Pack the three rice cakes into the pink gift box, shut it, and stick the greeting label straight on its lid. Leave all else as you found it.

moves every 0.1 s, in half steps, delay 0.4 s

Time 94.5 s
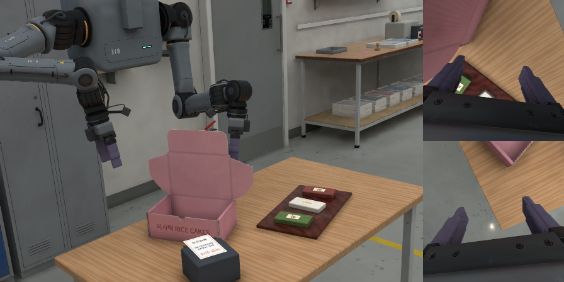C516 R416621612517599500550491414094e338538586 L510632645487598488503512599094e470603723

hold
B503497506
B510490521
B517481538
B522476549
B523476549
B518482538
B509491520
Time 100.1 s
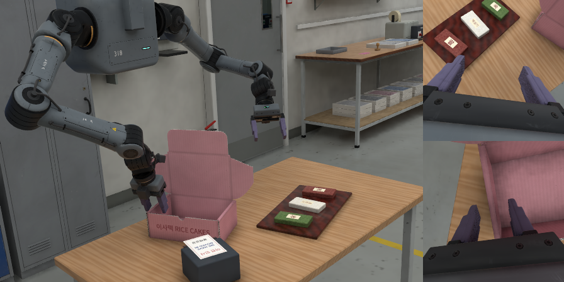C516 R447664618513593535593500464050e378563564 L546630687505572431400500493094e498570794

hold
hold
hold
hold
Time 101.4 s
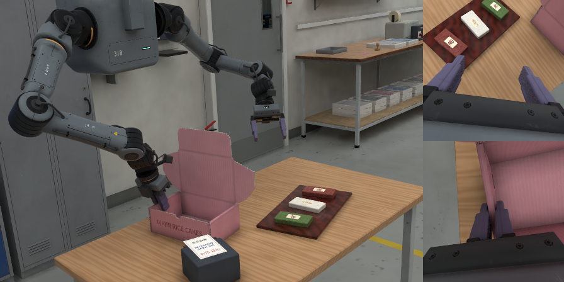C516 R451666627523593529578500438013e378569568 L546631687505572431400500493094e498570794

R545500533502546499500
R548500531500546500500
R550500527500546500500
R548500524500548500500
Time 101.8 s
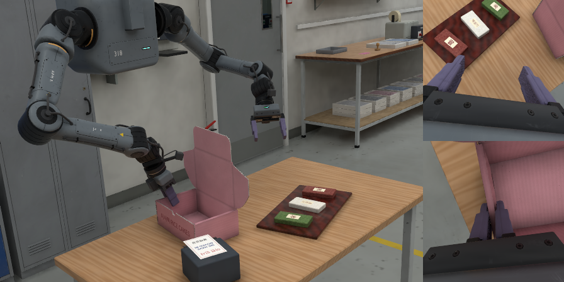C516 R460666636532593519551500414013e381576574 L546630687505572430400500493094e498570794

R551500517499548498500
R552500515499546498500
R553500509501546497500
R553500505500548500500
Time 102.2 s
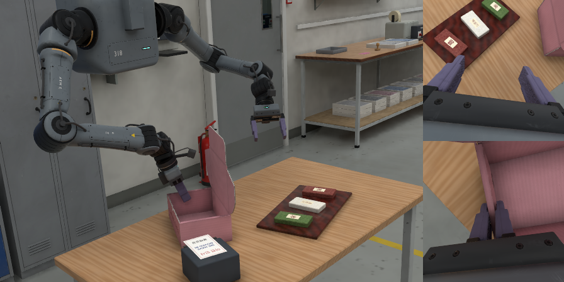C516 R470666643536593506517500401013e387585582 L546631687505572431400500493094e498570794

R552500500500548500500
R551500498499546498500
R550500492499546498500
R549500488499548498500
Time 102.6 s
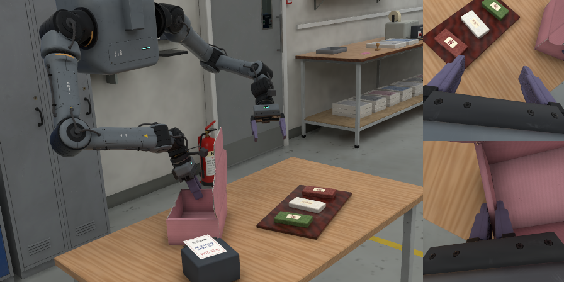C516 R482666645536593493480500402013e394593593 L546631687505572431400500493094e498570794

R547500484499548498500
R547500480499546498500
R543500478499546498500
R538500478499544498527
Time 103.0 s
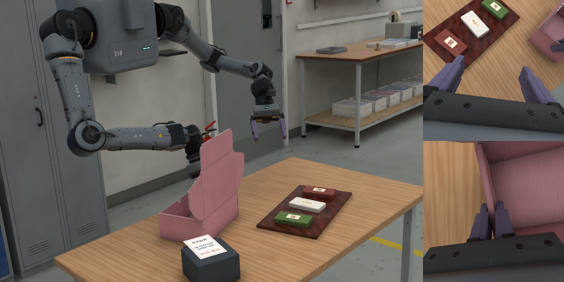C516 R493666644531593480446500416013e402597605 L546631687505572431400500493094e498570794

R525500487499526498500
R508500495500508500500
hold
hold
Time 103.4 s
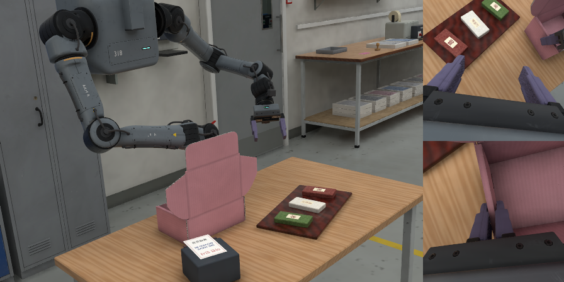C516 R502666640522593470420500440013e411598614 L546631687505572431400500493094e498570794

hold
hold
hold
R494472509 L496544535510512496492
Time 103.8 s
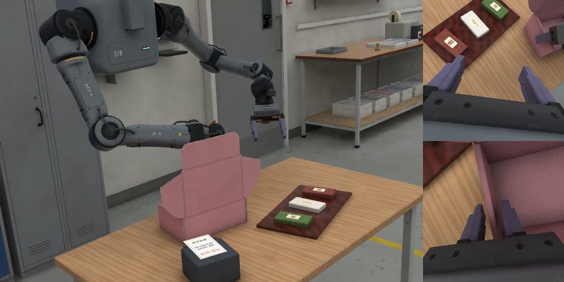C516 R504666639519593468415499447039e414598617 L546631687505572430400500493094e498570794

R487446517499500498500 L493586571517522494500e501490509
R486438523 L491600586519526493500e500492507
R487442520 L490594589517526494500e503490505
R493464511 L490580596510528496500e505480511
L488562600500528500500e517462515
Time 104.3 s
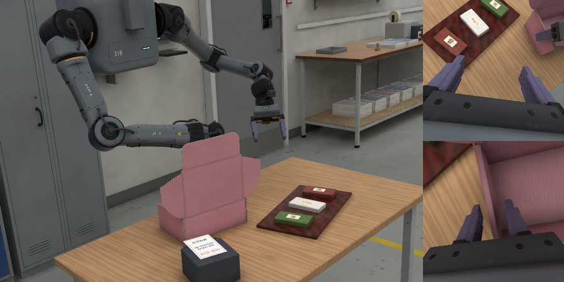C516 R504663640520593468415500447040e414598616 L546634690503574432400501497094e498569794

L488538590494524502500e522454517
L492516574490518504500e525456513
L489508561487518506500e534452505
R500498500 L489506561487516506500e544444498
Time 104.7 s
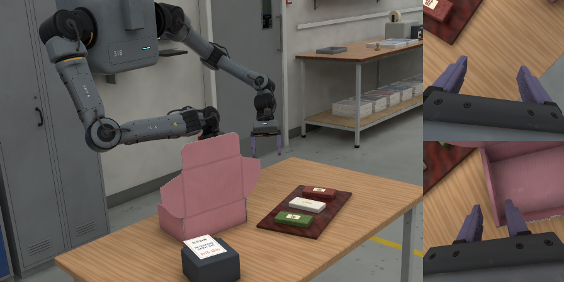C516 R501652643520593468415500447040e411599617 L544654710494581441402505518086e498566796

L496504564489514505500e542446492
L497504566492512505500e533460489
L493506564492510505500e529472486
L496510576496506505500e521480489
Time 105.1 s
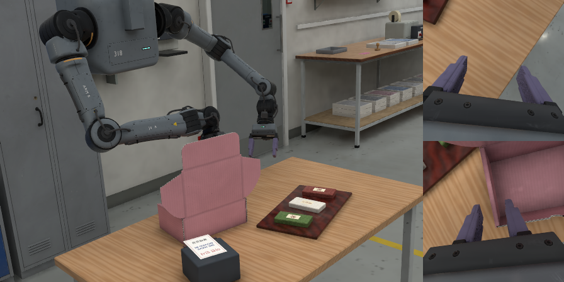C516 R501652644520593468415500447040e411599617 L541660727482576437406504533086e505556799

L509516601506498501500e511490498
L523522618516488499500
L533528623524478497500
L542530623530472495500
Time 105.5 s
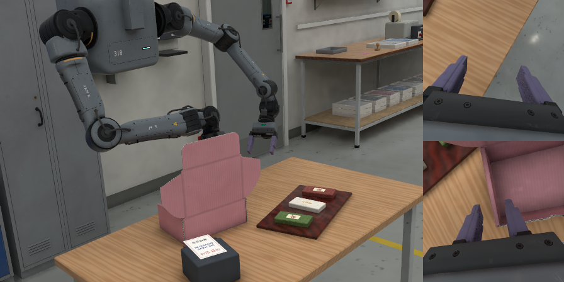C516 R501652644520593468415500447040e411599617 L540661741473570434409504541086e513547797

L545530620532470494500
L536524598526476493500
L517512549514488496500
L504504510
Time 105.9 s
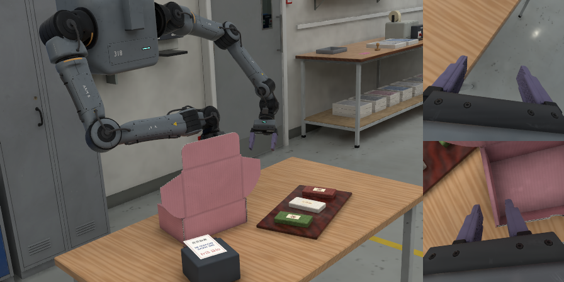C516 R501652644520593468415500447040e411599617 L545665765479576439406501534086e513545797

hold
hold
R500496500 L500496500
R500484500e496484498 L500484500e500484500
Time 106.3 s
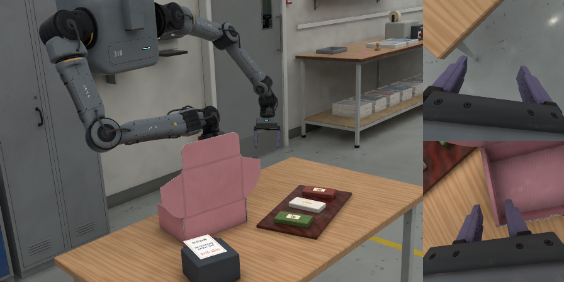C516 R501652644520593468415500447040e411599617 L552669785491586451402500518086e511546798

R500468500e496466498 L500468500e500468500
R500456500e498458501 L500456500e499454503
R500450500e498460501 L499450498e499450506
R500454500e498460501 L499454498e499454503
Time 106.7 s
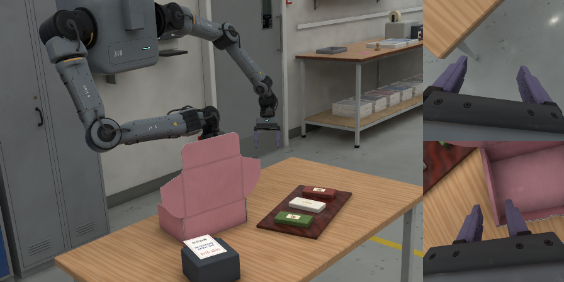C516 R501652644520593468415500447040e411599617 L552669785491587451402500518086e511546798

R500462500e498460501 L499462503e500462500
R500474500e500460500 L502472499e501474494
R500488500e499474498 Le501488494
Re499492498
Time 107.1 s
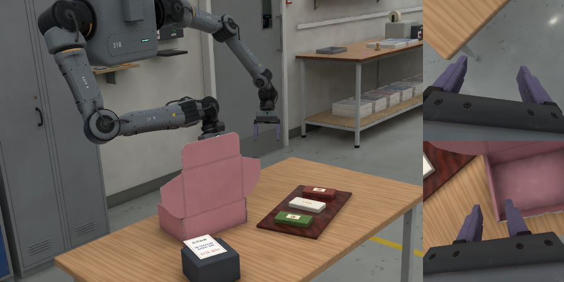C516 R501642644520593468415500447040e411591617 L552660785491587451402500518086e511536799

hold
hold
L501498502
hold
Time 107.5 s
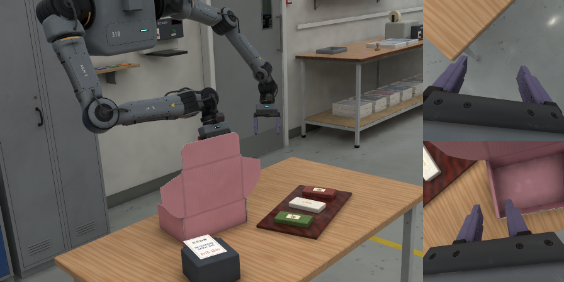C516 R501636644520593468415500447040e411583617 L553654785491587451402500518086e511530798

B499502496
B497504491
B495506485
B493509480
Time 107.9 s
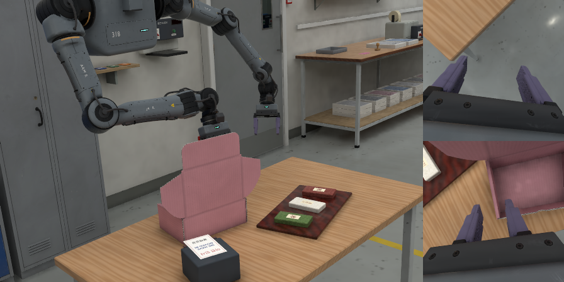C516 R501637644520593468415500447040e411583617 L552654785491587451402500518086e511531798

B492512474
B490514468
B488516463
B487518458
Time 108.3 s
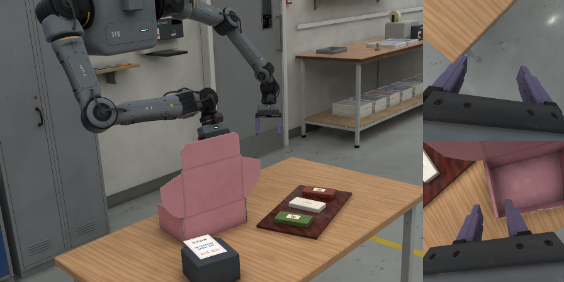C516 R500636643519593468414500449040e409583619 L555654783490587451402500521086e514531798

B486521453
B484523448
B482525444
B481527440
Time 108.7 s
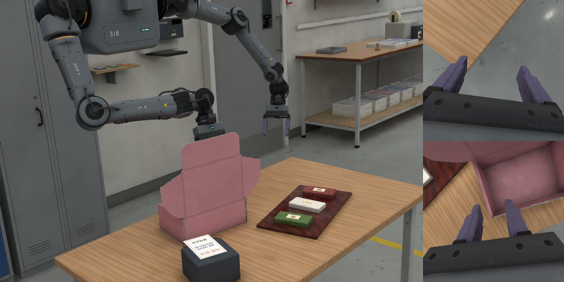C516 R495636643516593466410500457040e402583627 L563654777485587452405500530086e524531795

B481529436
B480530432
R502500499 B479532428
B478533425
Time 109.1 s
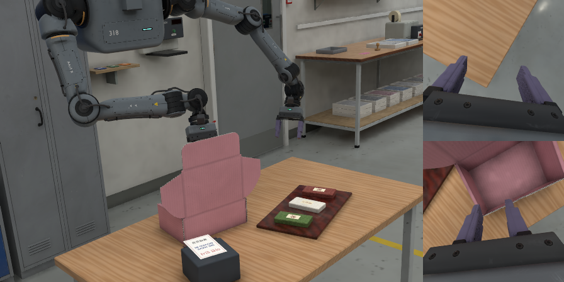C516 R486636643511593464404500472040e392583641 L574654765478587455410500544086e539531789

B477534423
B476536421
B476537419
B476537418
